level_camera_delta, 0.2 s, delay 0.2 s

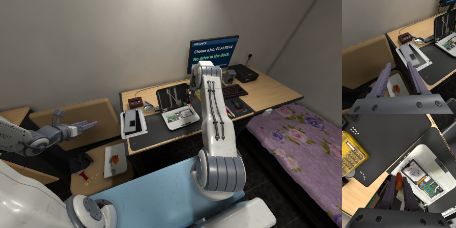R 165 602 688, 0 100 0, -47 0 -88, 19. L -419 473 356, 7 62 78, 100 0 -9, 45. Camera 726, 0 75 66, 100 0 0

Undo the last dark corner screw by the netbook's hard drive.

R501500500499624500481 L500500500
